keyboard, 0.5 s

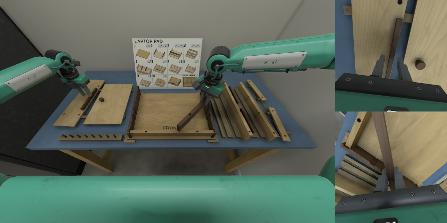R 180 401 377, 2 100 0, -73 2 69, 15. L -479 455 488, 0 100 0, 100 0 -6, 29. Base. Head 0 52. Camera 504, 0 79 62, 100 0 0

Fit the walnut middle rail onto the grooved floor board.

R> a69 r2 s19 e20 x15
